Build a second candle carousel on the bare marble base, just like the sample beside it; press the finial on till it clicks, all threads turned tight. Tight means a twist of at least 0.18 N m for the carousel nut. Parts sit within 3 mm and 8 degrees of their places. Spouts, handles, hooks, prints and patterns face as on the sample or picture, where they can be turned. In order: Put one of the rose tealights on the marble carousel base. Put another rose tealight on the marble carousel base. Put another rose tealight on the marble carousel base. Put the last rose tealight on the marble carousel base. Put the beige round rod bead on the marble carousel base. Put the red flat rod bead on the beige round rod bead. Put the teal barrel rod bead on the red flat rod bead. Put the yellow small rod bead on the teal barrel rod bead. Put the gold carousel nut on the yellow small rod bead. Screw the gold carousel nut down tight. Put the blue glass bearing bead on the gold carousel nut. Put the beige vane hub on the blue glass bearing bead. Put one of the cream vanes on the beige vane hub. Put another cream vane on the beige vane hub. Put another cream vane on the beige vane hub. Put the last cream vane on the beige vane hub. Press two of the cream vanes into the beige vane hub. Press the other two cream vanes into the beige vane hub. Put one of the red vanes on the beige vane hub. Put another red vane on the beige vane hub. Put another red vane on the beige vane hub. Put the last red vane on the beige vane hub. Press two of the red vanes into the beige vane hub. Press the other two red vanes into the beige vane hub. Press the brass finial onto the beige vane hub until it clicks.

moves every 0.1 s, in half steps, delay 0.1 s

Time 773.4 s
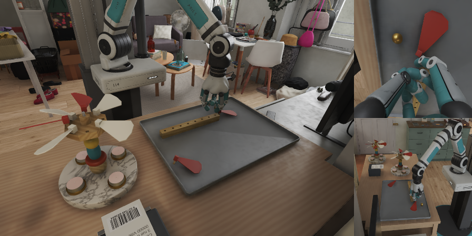C534 R537596415500600500470500405026t500529598i517494647m505485615r496483613l482494646e465471454

R506468503495546505500
R510474504493560507500
R513480508491566507500
R517486509489566504500
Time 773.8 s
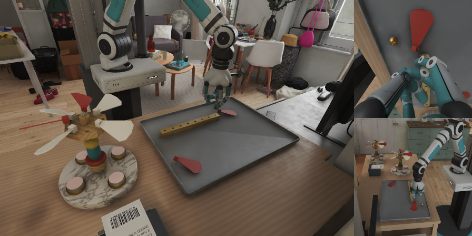C534 R538590416496600497442495419026t500529598i517494647m505485615r496483613l482494646e465471455

R521494510489566504500
R521500510489566504500
R519508509488564502500
R515514509486560502500
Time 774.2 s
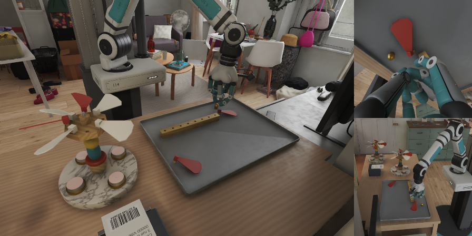C534 R543589418489599493410487458026t500529598i517494647m505485615r496483613l482494646e469473456

R505516505488550502500
R502512502492536499500
R498504502496518499500
hold
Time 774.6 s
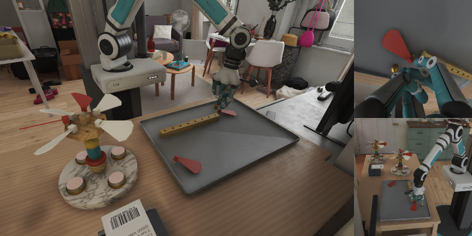C534 R545592418485598489401484495026t500529598i517494647m505485615r496483613l482494646e474475456

hold
hold
R500502500500494502500
R500504498499488506500
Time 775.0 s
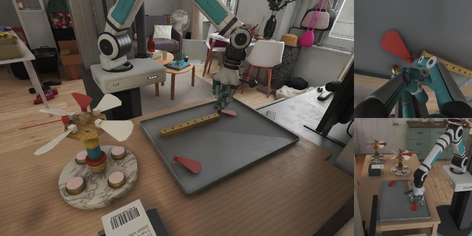C534 R545592419484598489401484497026t500529598i517494647m505485615r496483613l482494646e474476456

R500506498499484508500
R500508498499482508500
R500510498499488504500
R500514498500494502500
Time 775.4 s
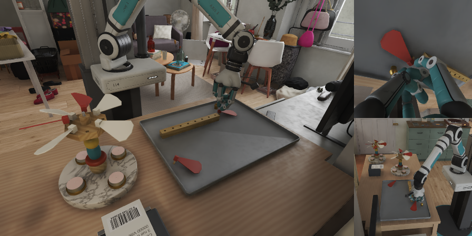C534 R545594418480597486404478485026t500529598i517494647m505485615r496483613l482494646e477477456

R498518498
R498518500
R496510501
R496502501
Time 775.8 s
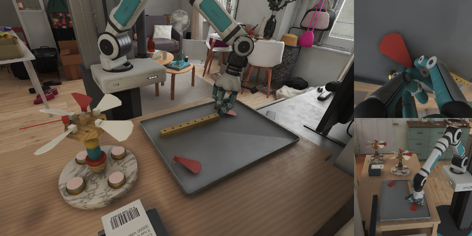C534 R546598418480597486404477484026t500529598i517494647m505485615r496483613l482494646e479479455

hold
hold
Ri494502500l506502500
hold
hold
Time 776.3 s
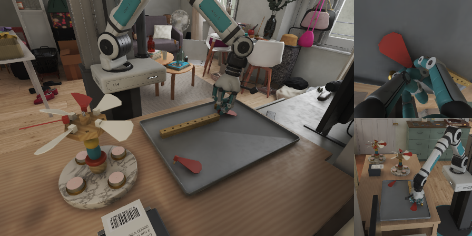C534 R546599418480597485404478484026t500529598i515495647m505485615r496483613l485495647e479479455

Ri497501499
Ri496501498l504501500
Ri494502497l506501499
Ri493502496l508501498
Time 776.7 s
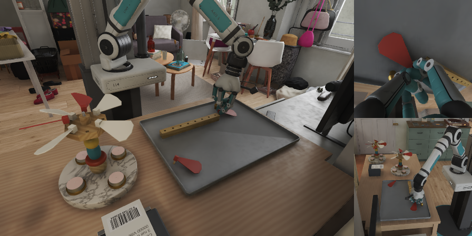C534 R546598418480597485404478484026t500529598i513496647m505485615r496483613l487496648e479479455

Ri492502495l508501496
Ri491501495l509501495
Ri491500495l508500494
hold
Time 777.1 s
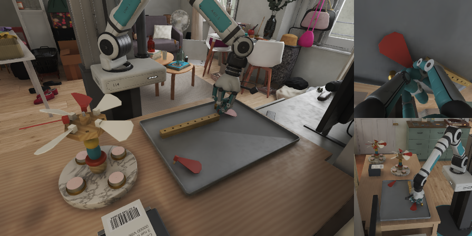C534 R546598418480597485404478484026t500529598i512497647m505485615r496483613l488497648e479479455

hold
R498472500
R496446499
R487434492502498498500
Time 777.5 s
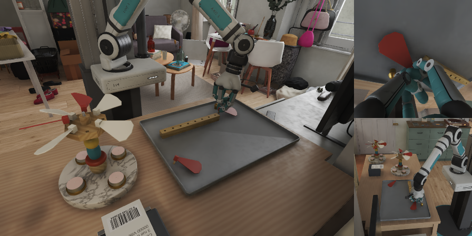C534 R546595418480597485404478484026t500529598i512497646m505485615r496483613l488496646e478479455

R477434482
R455436464504496499500
R436442449507494497500
R424448436507494497500
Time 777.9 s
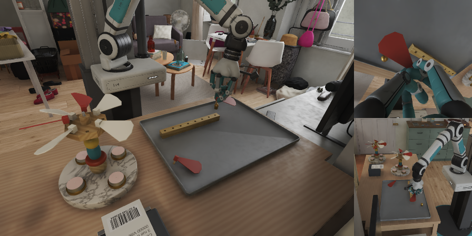C534 R539581412482598488404479481026t500529598i512497646m505485615r496483613l488496646e469473456

R422452434507494497500
R422456434507494497500
R420456434507494497500
R420456434505494497500
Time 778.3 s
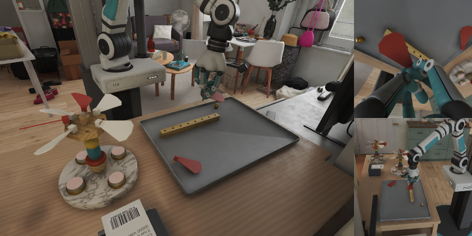C534 R520570395485599493405484475026t500529598i512497646m505485615r496483613l488496646e453466455

R422456434505494497500
R422458434506494499500
R420458432506494499500
R420458432505494497500
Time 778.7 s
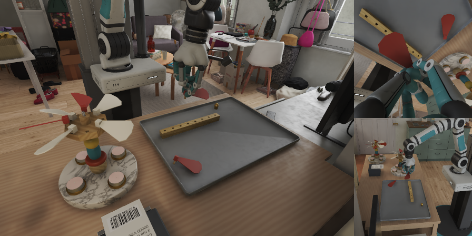C534 R505562382488599496405487470026t500529598i512497646m505485615r496483613l488496646e447465454

R420456434505494497500
R420458434505494497500
R420460432505494497500
R418464431507492497500
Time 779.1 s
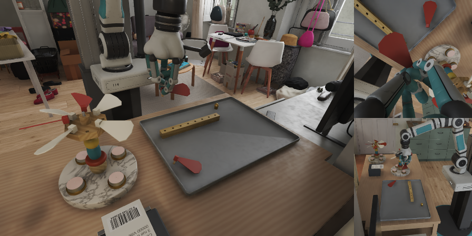C534 R485552365492600500407492465026t500529598i512497646m505485615r496483613l488496646e441465451

R418468431505492497500
R419474429503494496500
R417482429503494496500
R420500434503494496500
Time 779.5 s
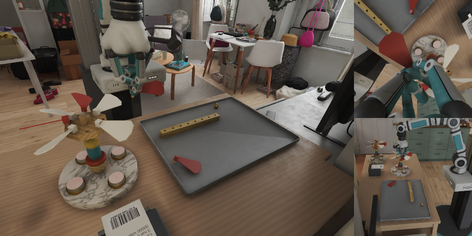C534 R470546351494600503408496460026t500529598i512497646m505485615r496483613l488496646e439466445

R429514441503494496500
R450528459504496499500
R471534479504498501500
R489522492502498500500
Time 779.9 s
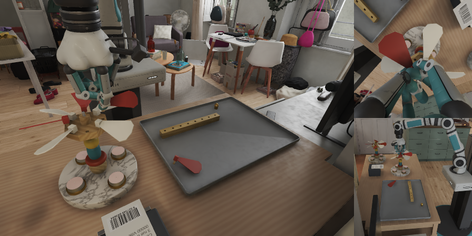C534 R457551340497600507410500456026t500529598i512497646m505485615r496483613l488496646e437470435

hold
hold
hold
R498498502
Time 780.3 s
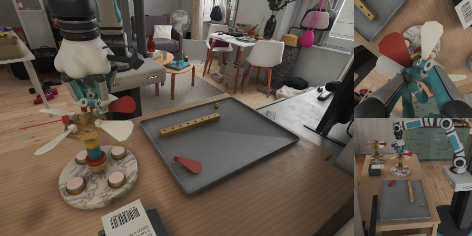C534 R456553339496600507410500456026t500529598i512497646m505485615r496483613l488496646e437471433

R500500502
R502502502
R502504502
R500506500
R500504500
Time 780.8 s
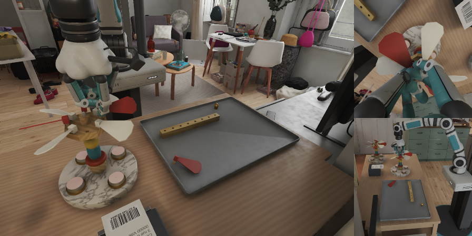C534 R457553340496600507410500456026t500529598i512497646m505485615r496483613l488496646e437471433

R500504502
R498504502
R498504502500498500500
R498504502
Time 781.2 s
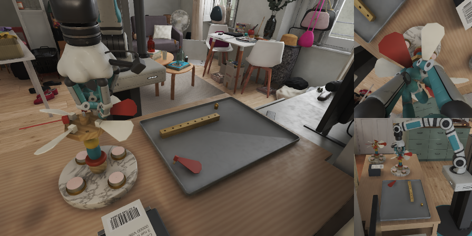C534 R457555339496600507410500456026t500529598i512497646m505485615r496483613l488496646e437471432

R500504502
R500504502500498500500
hold
hold
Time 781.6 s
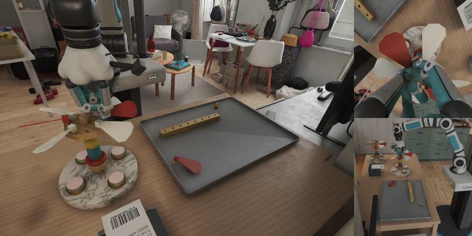C534 R457556339496600507411500454026t500529598i511497646m505485615r496483613l488496646e437471432

hold
hold
Ri510497500l493498500
Ri512496500l490497500
Ri512496500l488496500
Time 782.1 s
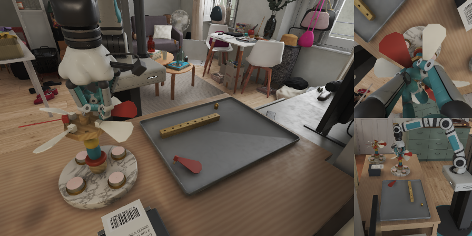C534 R457556339496600507411500454026t500529598i513497646m505485615r496483613l487496646e437471432

Ri505498501l496499501
Ri499500501l501501501
Ri495502502l506503502
Ri490505500l511505500
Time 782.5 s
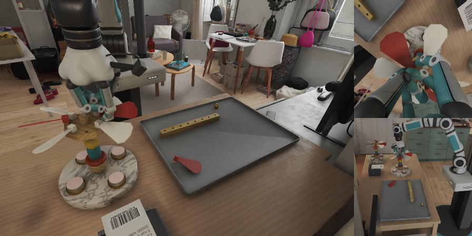C534 R457556340496600507411500454026t500529598i521493646m505485615r496483613l480493646e437471432

Ri493504500l506503500
Ri499501500l500500499
Ri503498500l496498499
Ri506496499l494497499
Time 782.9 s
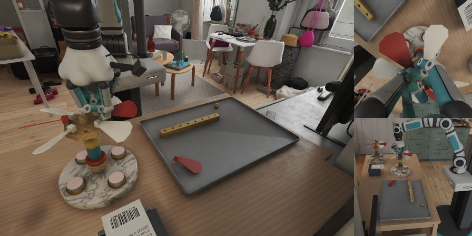C534 R457556339496600507411500454026t500529598i514497647m505485615r496483613l487496647e437471432

Ri503498500l497498500
Ri501499500
hold
hold
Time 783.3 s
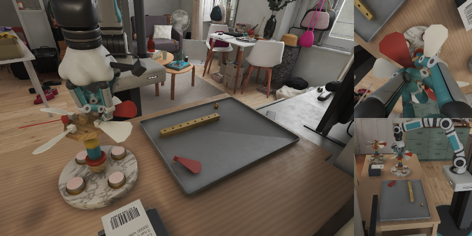C534 R457556339496600507411500454026t500529598i518494646m505485615r496483613l482494646e437471432

hold
hold
hold
R499478504498502500500
R503458505496506501500
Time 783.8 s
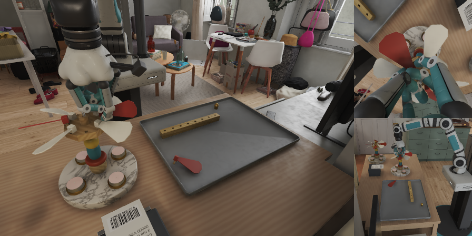C534 R457556339496600507411500454026t500529598i518494646m505485615r496483613l482494646e437471432

R519450509493510503500
R536458512491516503500
R562468517491522505500
R580482522491526507500
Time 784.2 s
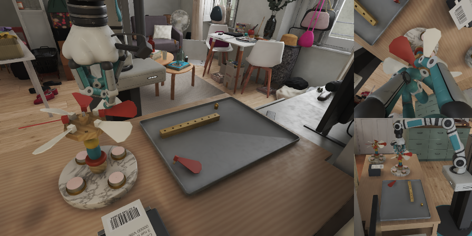C534 R461547341495600503408496462026t500529598i518494646m505485615r496483613l482494646e438469436

R587504523495526507500
R583524522497526508500
R572548518499528508500
R560566516499528508500
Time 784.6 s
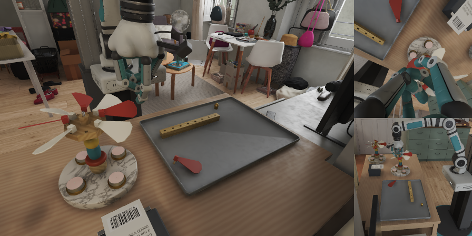C534 R480547345489599500402489481026t500529598i518494646m505485615r496483613l482494646e445470437

R549580512497528508500
R543588509493528507500
R541590509489528506500
R539590511489528506500
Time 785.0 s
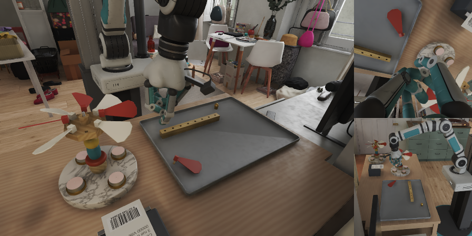C534 R493567348482598500402482506026t500529598i518494646m505485615r496483613l482494646e454476431

R535588508489526506500
R527586507489526506500
R515570505491522505500
R508550503494514501500
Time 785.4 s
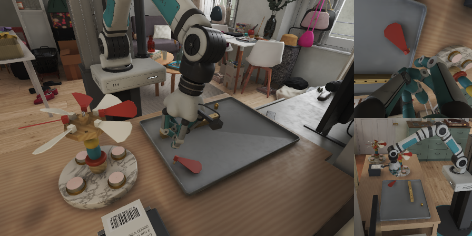C534 R500585349477597496406478525026t500529598i518494646m505485615r496483613l482494646e461481427

R502526502496506499500
hold
R496498499500500500500
hold
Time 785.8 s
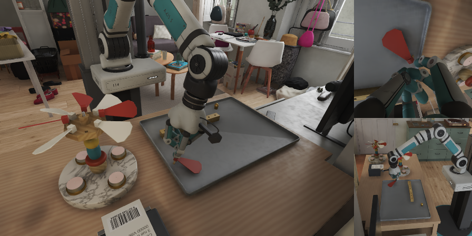C534 R501592350475597495408478532026t500529598i518494646m505485615r496483613l482494646e463483426

R498500500
R496512499502502500500
R494524497502502498500
R496526497
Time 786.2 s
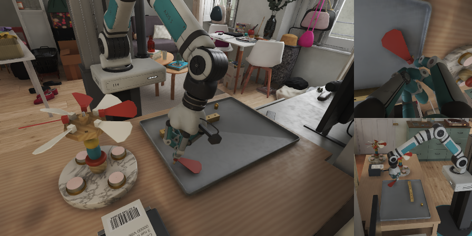C534 R501593350475597496408477532026t500529598i518494646m505485615r496483613l482494646e463484425

R498522500
R498514502
R498504502500500500500
hold
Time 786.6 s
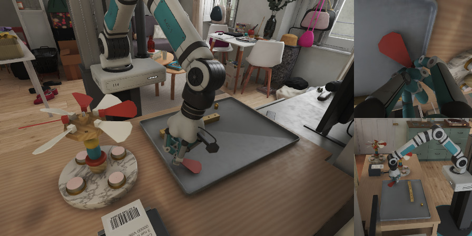C534 R500598349476597497408478532026t500529598i518494646m505485615r496483613l482494646e464486423

hold
Ri494502500l506502500
hold
Ri495502500l505502500
hold
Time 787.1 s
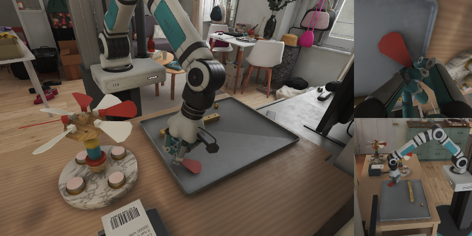C534 R500598349475597497408478532026t500529598i514495647m505485615r496483613l486495647e464486423

Ri496501499l504502499
Ri494501499l505502499
Ri493501498l507502498
Ri492501497l508501497
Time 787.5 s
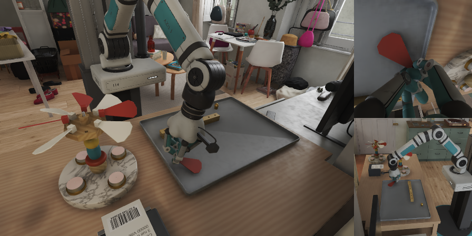C534 R500598349475597497408478532026t500529598i513496648m505485615r496483613l487497648e464486423

Ri492501496l509501495
Ri491501495l509500494
hold
hold
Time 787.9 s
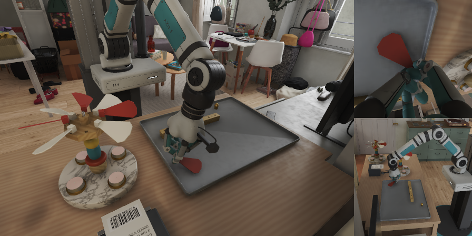C534 R500598349475597497408478532026t500529598i512497648m505485615r496483613l488497647e464486423

R498474500
R496446499500502498500
R490424498499510494500
R480412497497520491500
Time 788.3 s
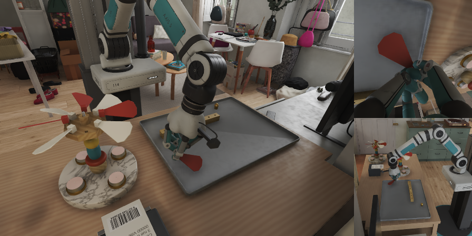C534 R500593349476597497408478533026t500529598i512497648m505485615r496483613l489497646e463484425

R471402491498526488500
R466398486498528486500
R465398482498530488500
R463400480500530488500
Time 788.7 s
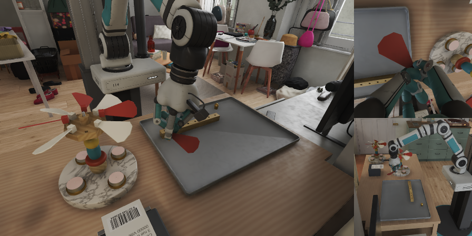C534 R495572347484599499414487549026t500529598i512497648m505485615r496483613l489497646e455477430

R456406472500528486500
R443414468500528486500
R427430465500530488500
R415448465498530488500
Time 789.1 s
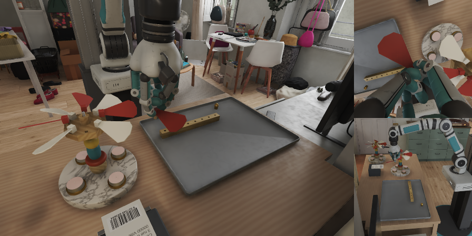C534 R484550340496600501428497569026t500529598i512497648m505485615r496483613l489497646e445473432

R405470464498528486500
R400488465500528486500
R402510467504528489500
R412526471508526491500
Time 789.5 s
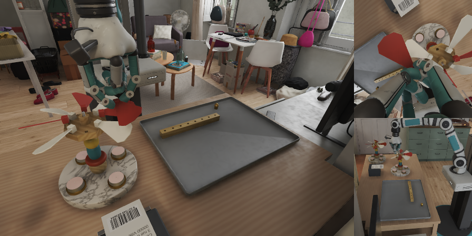C534 R464545332507600501445503584026t500529598i512497648m505485615r496483613l489497646e437472430

R438536481507520493500
R467536492505516495500
R486522500503508496500
R496506501
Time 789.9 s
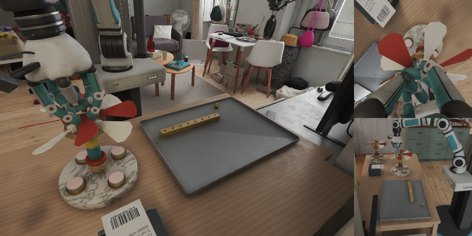C534 R452552329512599504458501591026t500529598i512497648m505485615r496483613l489497646e433475426

hold
R500498502500500502500
hold
hold
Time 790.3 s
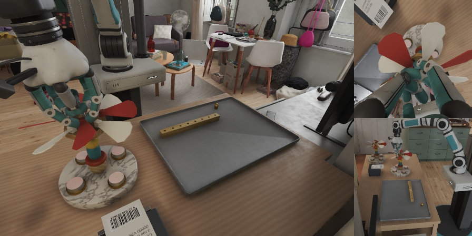C534 R452552329512599505458501591026t500529598i512497648m505485615r496483613l489497646e433475426

R498500502
R496502501
R496502501
R498504502
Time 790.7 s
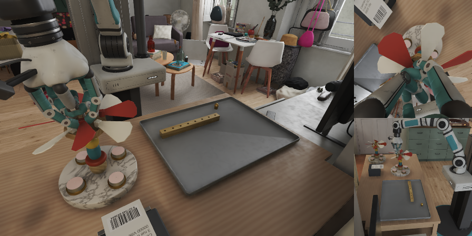C534 R452553328512599505458501591026t500529598i512497648m505485615r496483613l489497646e433475426

R500504502
R500504502
R502504502499500506500
R502504500500500510500
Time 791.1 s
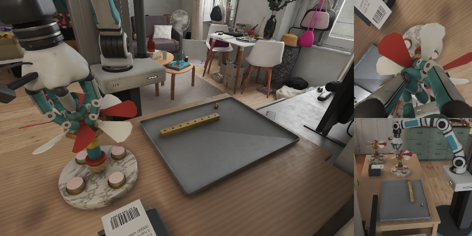C534 R452554328512599504458501591026t500529598i512497648m505485615r496483613l489497646e433475426

R504504501500500512500
R502504502500500510500
hold
R500500502
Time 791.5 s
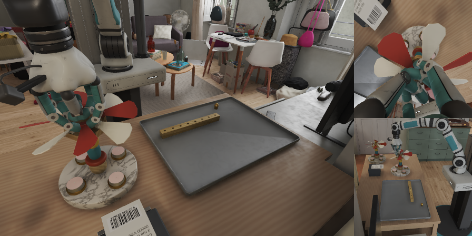C534 R452555328504600505458497591026t500529598i512497648m505485615r496483613l489497646e435475425

hold
hold
Ri505498500l493498500
Ri509497500l488496500
Ri511496500
